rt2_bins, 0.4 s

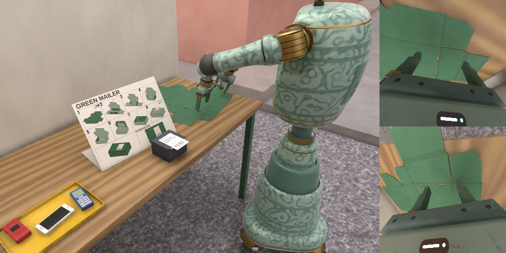R 569 -139 50, 38 7 -92, -91 -18 -38, 62. L 521 112 60, 16 3 -99, -14 99 1, 100. Base. Camera -295 1218 764, 54 -66 -53, -78 -63 -2

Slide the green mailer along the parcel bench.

0 132 149 117 128 128 128 112 143 100 101 129 119 135 23 128 128 128
